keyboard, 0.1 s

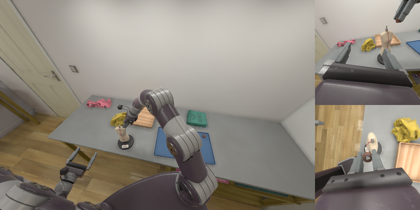R -231 624 455, -54 84 -5, -8 1 100, 28. L -431 657 270, 13 7 99, 92 35 -14, 94. Base. Head -18 43. Camera 923, 0 69 72, 100 0 0

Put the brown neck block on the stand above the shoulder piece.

R> a3 r1 q1 x3
